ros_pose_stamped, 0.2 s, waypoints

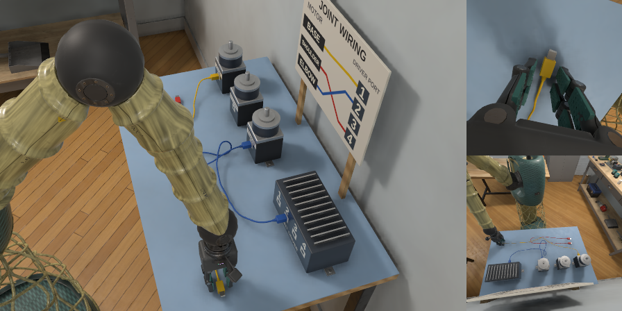R 471 -546 26, 0 0 -100, -89 45 0, 34. Camera 104 -985 1113, 46 49 -74, 74 -67 1
pose: {position: {x: 0.4708, y: -0.5455, z: 0.0260}, orientation: {x: 0.524, y: -0.852, z: 0.001, w: 0.000}}
gripper: {position: 0.0340}

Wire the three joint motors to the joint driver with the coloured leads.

pose: {position: {x: 0.4709, y: -0.5450, z: 0.0240}, orientation: {x: 0.524, y: -0.852, z: 0.000, w: -0.001}}
